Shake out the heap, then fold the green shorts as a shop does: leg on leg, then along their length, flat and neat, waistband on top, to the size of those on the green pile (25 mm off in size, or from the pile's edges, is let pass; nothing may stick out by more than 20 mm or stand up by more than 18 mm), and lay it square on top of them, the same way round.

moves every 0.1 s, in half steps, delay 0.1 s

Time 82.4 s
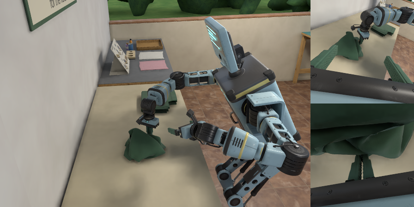C528 R481736597500600500413500550005e528670658 L520669516455534583588500547110e616663444

R503462500
R503462500
R503460500
R503448500496500502500
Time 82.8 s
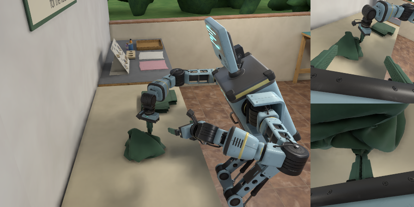C528 R482727597500600500413500550003e528665659 L520669516455534583588500547110e616663444

R503432500493500504500
R504424501492500506500e505460527
R506426500490500505500e506460525
R504424498489500506500e505462521
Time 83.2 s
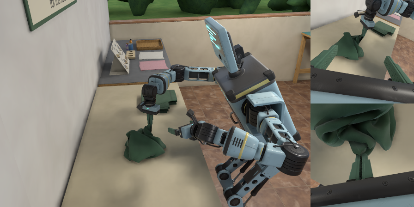C528 R483713597497600495413500550003e528659663 L520669516455534583588500547110e616663444

R504426498490500505500
R504424498490500505500
R504424498490500505500
R503426500490500505500
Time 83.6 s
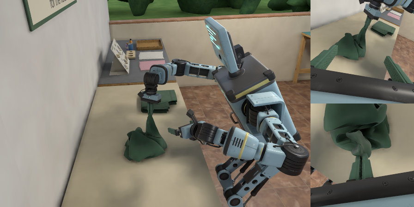C528 R484696597493599487413500550003e530651668 L520669516455534583588500547110e616663444

R501424499489500506500
R504426498489500506500e509466511
R506422500489500506500e513462515
R504416498486500509500
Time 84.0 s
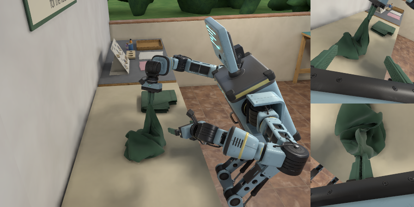C528 R485680596489597480413500550003e532645670 L520669516455534583588500547110e616663444

R506410497478500512500
R506404497476500513500
R507404498476500513500
R507404496475500515500e516474524
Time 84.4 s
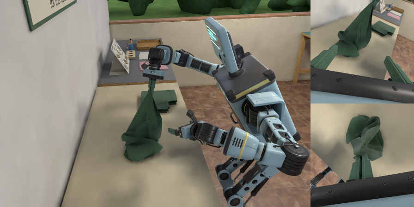C528 R486660596481592466413500550003e535639675 L520669516455534583588500547110e616663444

R506404497475500515500e518472522
R507400498475500512500e516476518
R507402498475500512500e515482517
R507404498475500515500e513480512
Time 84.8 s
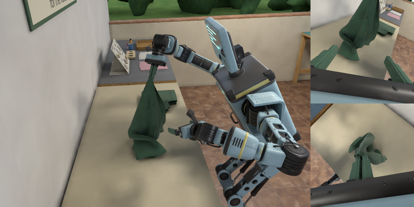C528 R487638596472582450413500550003e538633679 L520669516455534583588500547110e616663444

R506402497475500515500e514480511
R507400498475500515500e513478507
R507400498476500513500e514480505
R507402498476500513500
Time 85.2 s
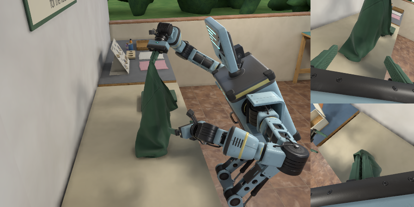C528 R489617595463568436413500549003e541628681 L520669516455534583588500547110e616663444

R507402498475500515500
R506402500475500515500
R508400500475500515500
R508400500475500515500e514474494
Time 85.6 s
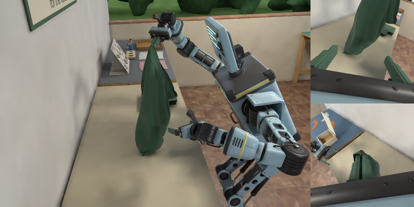C528 R491595595458551425413500549003e543624680 L520669516455534583588500547110e616663444

R508408500476500513500
R504442501485500508500
R501482501
hold
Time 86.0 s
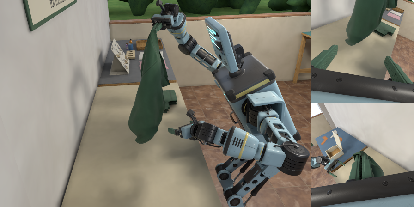C528 R492577595454535418413500549003e546619678 L521669516455534583588500547110e616663444

R500500500
hold
hold
R500498500499502501500
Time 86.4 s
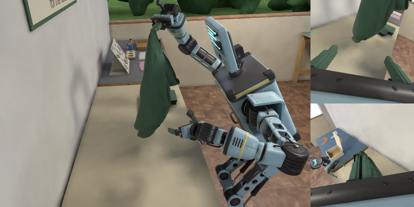C528 R492577595454535418413500549003e546619678 L520669516455534583588500547110e616663444

hold
hold
R500500500
hold
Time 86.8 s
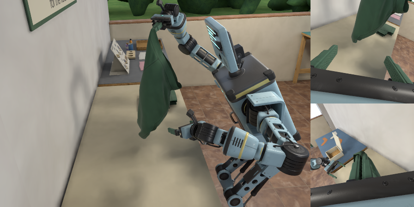C528 R492577595453534419413500550003e546619679 L520669516455534583588500547110e616663444

hold
hold
hold
hold
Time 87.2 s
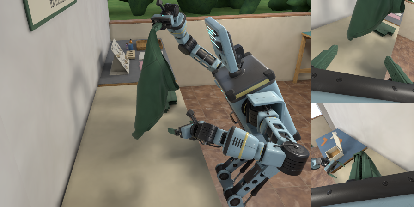C528 R492577595453534419413500550003e546619679 L520669516455534583588500547110e616663444

hold
hold
hold
hold
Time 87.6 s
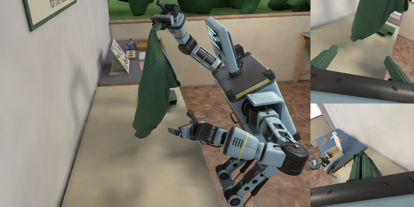C528 R492577595453534419413500550003e546619679 L520669516455534583588500547110e616663444

hold
hold
hold
hold
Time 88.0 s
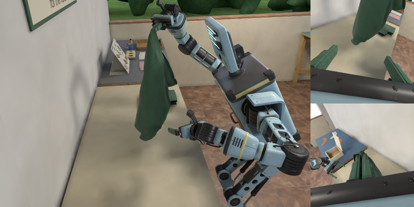C528 R492577595453534419413500550003e546619679 L520669516455534583588500547110e616663444

hold
hold
hold
hold
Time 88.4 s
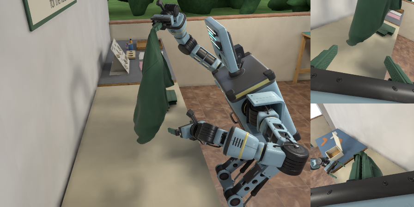C528 R492577595453534419413500550003e546619679 L520669516455534583588500547110e616663444

hold
hold
hold
hold
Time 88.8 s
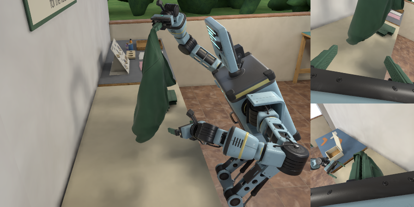C528 R492577595453534419413500550003e546619679 L520669516455534583588500547110e616663444

hold
hold
hold
hold
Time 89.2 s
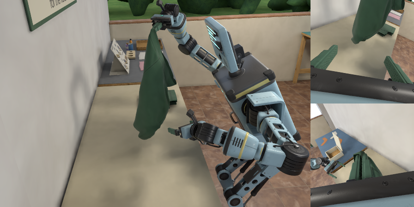C528 R492577595453534419413500550003e546619679 L520669516455534583588500547110e616663444

hold
hold
hold
hold
